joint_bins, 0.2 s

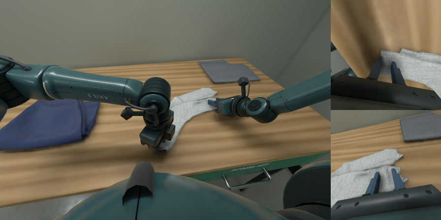R joints -43 133 2 128 162 39 141, 489 -292 817, 83 16 -54, 18 -98 -1, 32. L joints 95 12 -97 114 -89 83 157, 318 -24 814, 2 -1 -100, 82 -57 2, 28. Torso joints 261. Base. Head -9 46. Camera 108 -12 1190, 69 -11 -72, -15 -99 0

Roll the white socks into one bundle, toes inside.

128 129 128 128 129 127 128 66 128 127 128 127 128 129 128 56 128 128 128 128 128 128
